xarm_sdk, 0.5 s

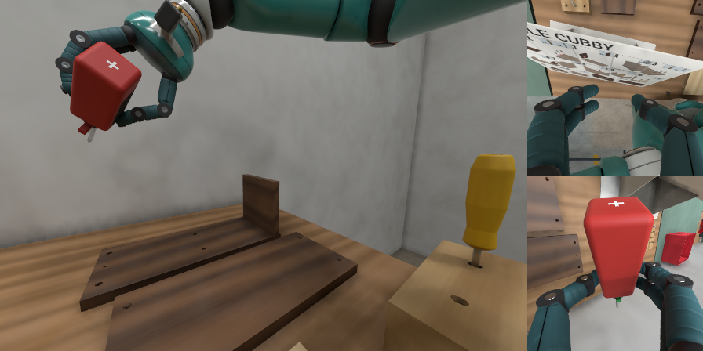R 491 -18 262, 2 64 -77, -4 77 64, 35, tips 0 -24 144, 12 28 147, -12 28 147. L 267 304 322, -1 -2 -100, 0 -100 2, 43, tips 0 30 145, 12 -30 147, -12 -30 147. Base. Camera 174 -53 200, 82 -56 -14, -56 -83 0
right.set_servo_cartesian([491.0, -17.7, 261.5, 140.5, 2.3, -179.2])
right.set_gripper_position(236)
right.move_thumb(0.0, -24.0, 143.7)
right.move_index(11.5, 28.0, 147.5)
right.move_middle(-11.5, 28.3, 147.0)
left.set_servo_cartesian([267.1, 303.8, 321.7, 178.7, 0.3, -0.1])
left.set_gripper_position(290)
left.move_thumb(0.0, 30.5, 145.2)
left.move_index(11.5, -29.6, 146.9)
left.move_middle(-11.5, -29.7, 146.6)
base.move(0.0, 0.0, 0.0)

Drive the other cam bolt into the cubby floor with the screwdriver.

right.set_servo_cartesian([477.2, 115.5, 265.3, 136.3, -16.2, -198.4])
right.set_gripper_position(134)
right.move_thumb(0.0, 11.1, 125.7)
right.move_index(11.5, -4.4, 134.5)
right.move_middle(-11.5, -2.6, 136.0)
left.set_servo_cartesian([266.9, 304.3, 322.0, 178.7, 0.3, -0.1])
left.set_gripper_position(294)
left.move_thumb(0.0, 31.2, 145.1)
left.move_index(11.5, -29.1, 146.8)
left.move_middle(-11.5, -29.2, 146.5)
base.move(0.0, -0.1, 0.0)
